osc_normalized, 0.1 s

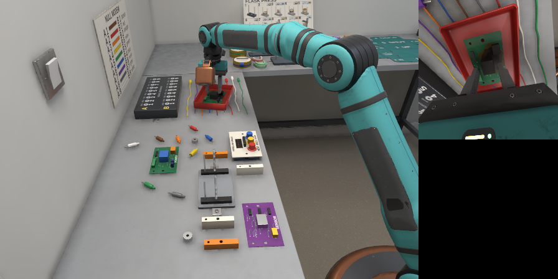R 829 -504 847, 0 0 -100, -99 -12 0, 41. Base. Camera 422 576 1372, 31 -77 -56, -94 -35 -4

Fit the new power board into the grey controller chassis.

[0.001, 0.114, 0.045, 0.000, 0.000, 0.014, 0.25, 0.000, 0.000, 0.000]
